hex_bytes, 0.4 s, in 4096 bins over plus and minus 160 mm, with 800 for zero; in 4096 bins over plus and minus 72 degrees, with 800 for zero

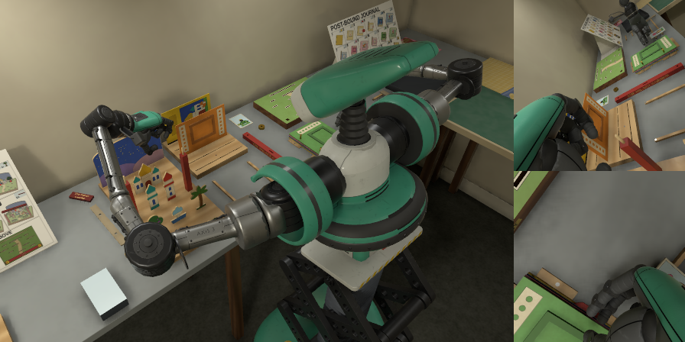R 304 943 1269, -60 62 -51, 47 79 40, 13, tips 15 33 125, 24 61 126, 6 61 126, -10 41 65, -22 40 59. L -264 730 891, 15 96 21, -56 26 -78, 17, tips 17 -24 107, 17 -69 108, 6 -43 74, -10 -41 66, -21 -39 60. Base. Camera 992, 0 68 73, 100 0 0

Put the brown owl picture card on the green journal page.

8016B25FA79E8077FEDD480080080080080080080080080080080080080B7F37FF800800800800800800D1D800800800800800800800800800800800800800800800800800800
